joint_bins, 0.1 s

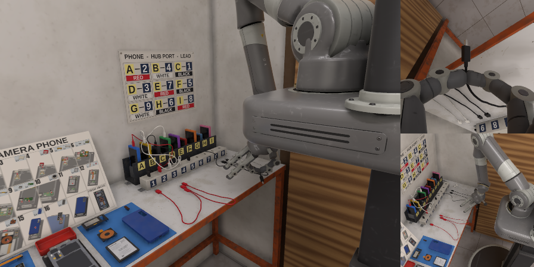R joints 26 54 -14 133 -21 -26 -49, 362 -258 847, 18 -14 -97, 65 76 1, 0, tips 0 -12 158, 30 126 156, 0 6 161, -30 126 156. Torso joints 925. Base. Camera -108 535 1267, 68 -68 -27, -72 -70 -4

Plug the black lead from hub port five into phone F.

130 138 126 128 137 106 127 1 128 128 128 128 128 128 128 128 128 128 128 128 128 128 128 128
